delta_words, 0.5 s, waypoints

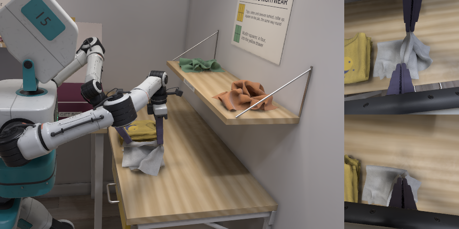R 5 591 1224, 11 99 3, 18 1 -98, 2. L -125 604 1233, 55 83 14, 26 0 -97, 2. Base. Camera 1504, 3 36 93, 100 -9 0

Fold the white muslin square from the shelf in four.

R left 22 down 22 away 30 tipaway 0 open 3 L left 12 down 42 away 50 tipright 1 close 2 B500500500
